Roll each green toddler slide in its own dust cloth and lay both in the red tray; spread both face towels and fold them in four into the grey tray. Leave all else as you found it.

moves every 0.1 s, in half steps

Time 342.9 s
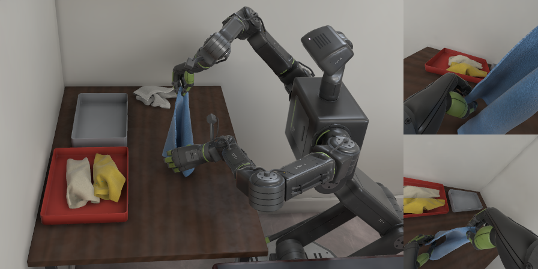C534 R496707614500600501422500563000t516548621i523559625m504558624r487554622l472555609e546666668 L491758602465560572590500544009t515464624i521441625m504438625r488442622l472440609e554715508

Lt502481493i499510496m500505498
Lt502483493m500505498
Lt503479490i499512495m500505498r500502500l500501500
L503498503t504476487i499515494m501506498
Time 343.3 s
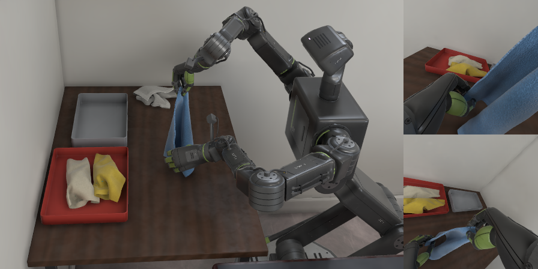C534 R496707614500600501422500563000t516548621i523559625m504558624r487554622l472555609e546666668 L491758602465560572590500544000t515457622i521443624m504442624r488444622l472442609e554715507

Lt504474487i499516494l500501500
Lt504474486i500517493m500506498l500501500
Lt504473486i500517493r500501500l500502500
Li499518493m500507498
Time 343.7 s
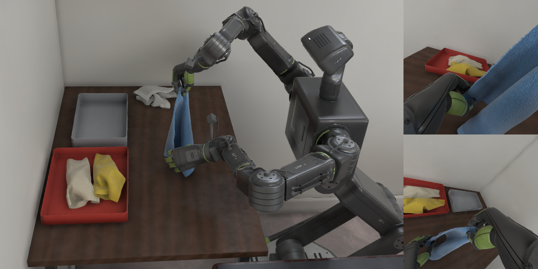C534 R496707614500600501422500563000t516548621i523559625m504558624r487554622l472555609e546666668 L492758602465560572590500544000t516457622i522443625m504444624r488446622l472444609e554715508

Lm501506498r500501500
Lt504473485r500501500l501501500
Lt504472485i500519492m501506497r500502500
Ll500501500
Lm500507497
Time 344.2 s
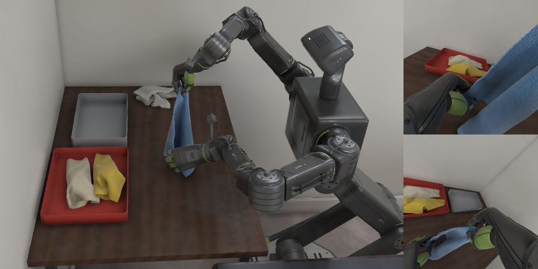C534 R496707614500600501422500563000t516548621i523559625m504558624r487554622l472555609e546666668 L492758602465560572590500544000t518456622i525443625m504445624r488448622l473446609e554715508

Ll500501500
hold
hold
hold
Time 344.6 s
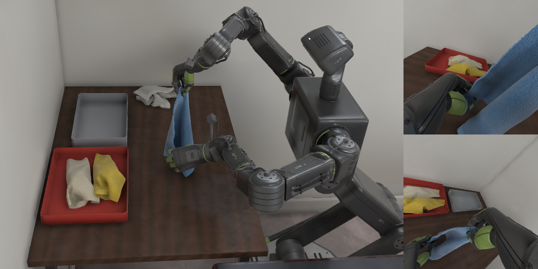C534 R496707614500600501422500563000t516548621i523559625m504558624r487554622l472555609e546666668 L492758602465560572590500544000t518455622i526443625m504447623r488448622l472446609e554715508

hold
hold
hold
R501498502498498501500 L498494492497502499500
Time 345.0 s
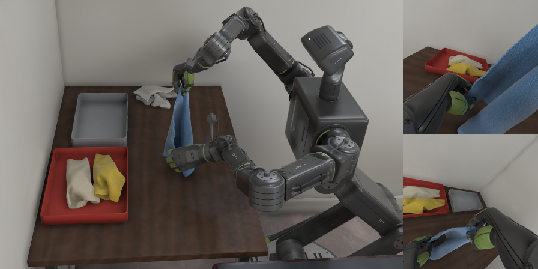C534 R496707614500600500422500562000t516548621i523559625m504558624r487554622l472555609e546666668 L492758602465560572590500544000t518455622i526443625m504447623r488448622l472447609e554715508

R499500503498496501500 L494490483494506496500
R498502505498494501500 L489484472489512496500
R498504505498494501500 L489482466487516495500
R498504505499494503500 L487478462487516495500
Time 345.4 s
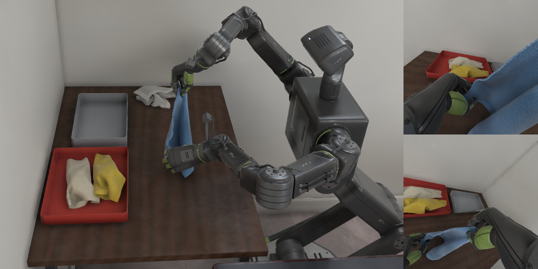C534 R495708614499600499419500559000t516548621i523559625m504558624r487554622l472555609e546667670 L489755595474567569594500535000t518455622i526443625m504447623r488448622l472447609e558710504

R496504506499494503500 L486478465487516495500
R496502506496492502500 L488476468487518495500e522446499
R498502505496492502500 L487476471485518496500t501473485e518446505
R499502507498492501500 L488476475486516498500e514456507
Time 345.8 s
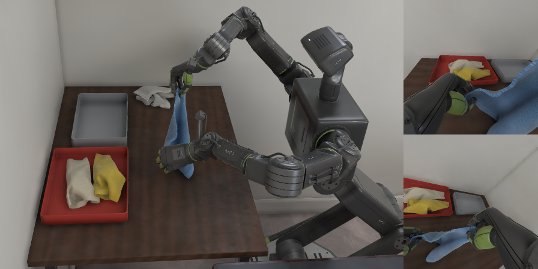C534 R494709615498600497417500555000t516548621i523559625m504558624r487554622l472555609e546668673 L487752588484574565597500524000t518455622i526443625m504447623r488448622l472447609e563699503

R498502505498490501500 L487476477487516500500
R498504505498488501500 L487478475487518500500
R498502505496488502500 L487476477486518498500
R498502505498490501500 L489476481486518498500
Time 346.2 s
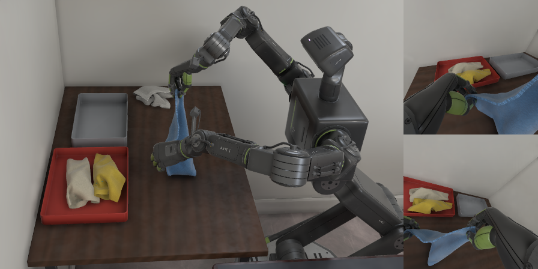C534 R493710616498600495412500547000t516548621i523559625m504558624r487554622l472555609e545669677 L484747582494581558599500510000t518455622i526443625m504448623r488448622l472447609e565692504

R498502505498490501500 L490476483487518500500
R498502505498488501500 L490476483487518500500
R498502505496488502500 L491476484487518500500r500501500
R498502505496488502500 L492474486485520500500
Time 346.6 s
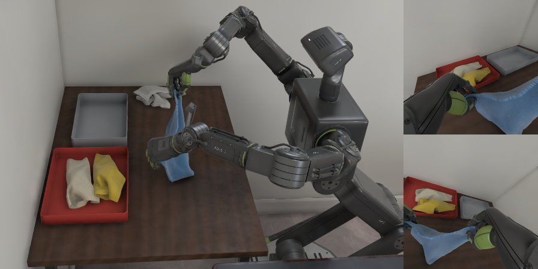C534 R492711616497600494408500539000t516548621i523559625m504558624r487554622l472555609e545670681 L481742577502587550600500497000t518455622i526443625m504448623r488449622l472447609e565693504

R498504505498488501500 L492472486486518502500l500501500
R498502505498488501500 L492472486486516502500
R498502505498486501500 L492470486484518503500
R500502504498486501500 L492470488484518503500e490490516
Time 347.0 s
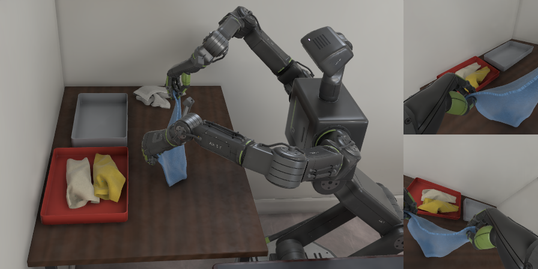C534 R492712617497600492405500531000t516548621i523559625m504557624r487554622l472555609e544672685 L479737574506591541599500485000t518455622i526443625m504448623r488449622l472447609e563694505

R498502505496488502500 L494468492486516502500
R498502505496486502500 L495466494486516504500
R498504505498486501500 L493466494486518504500
R498504505498486501500 L494466496486518504500
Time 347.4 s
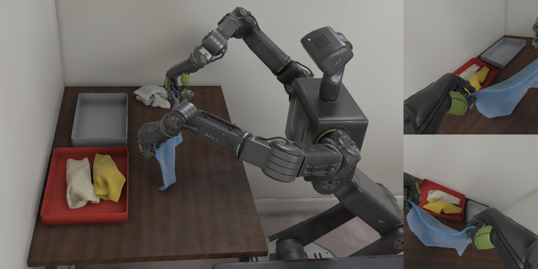C534 R491713618498599490402500520000t517548621i523559625m504557624r487554622l472555609e544674689 L477729572508595529596500471000t518455622i526443625m504448623r488449622l472447609e561692509

R498504505498486501500 L494464496486518504500
R498502505498486501500 L493462499489518505500
R498502505496486500500 L496460500489518505500
R496504506496486500500e500510520 L496460500489518505500
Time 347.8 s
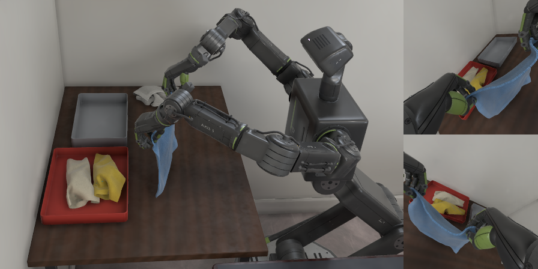C534 R490714619499599488400500509000t517548621i523559625m504557624r487554622l472555609e544677693 L476722570508598519591500458000t518455622i526443625m504448623r488449622l472447609e558690513

R496504506498486501500 L496458500489518505500
R497502503498488501500i497481492 L498464501491516504500
R499502503497492499500 L500474500493510503500
R501500502498496501500 L500486500
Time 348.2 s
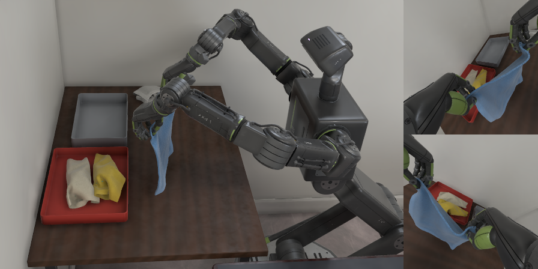C534 R489715619500599486400500502000t516548621i522559625m504557624r487554622l472555609e544679696 L475715570507599512586500449000t518455622i526443625m504448623r488449622l472447609e556688517

R503498501500498500500 L501494502500502500500
L503498501
hold
hold
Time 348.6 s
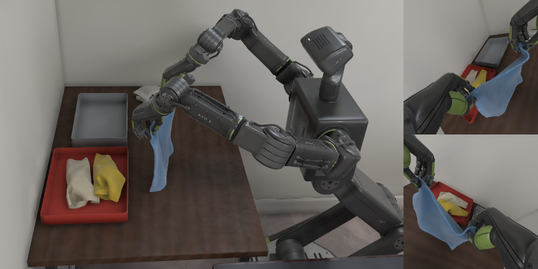C534 R489715619500599486400500501000t516548621i522559625m504557624r487554622l472555609e544679696 L475715570508599512586500449000t518455622i526443625m504448623r488449622l472447609e556688517

hold
hold
hold
hold
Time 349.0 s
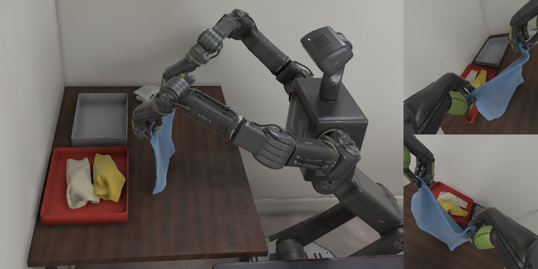C534 R489715619500599486400500501000t516548621i522559625m504557624r487554622l472555609e544679696 L475715570508599512586500449000t518455622i526443625m504448623r488449622l472447609e556688517

hold
hold
hold
hold
